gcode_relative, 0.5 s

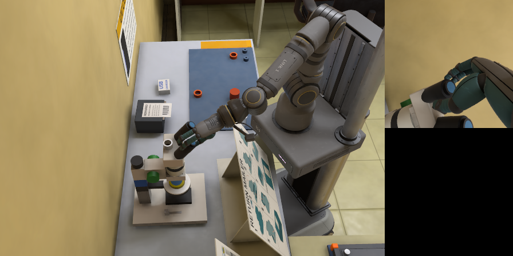R 518 89 357, 52 -26 -81, 85 14 50, 42, tips 12 12 104, 18 66 105, 3 66 105. Base. Camera 792 702 1225, -27 -59 -76, -89 45 -3

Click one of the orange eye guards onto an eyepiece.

G91 G1 X-12.1 Y-1.7 Z31.4 A0.9 B1.1 C-0.5 S42.7
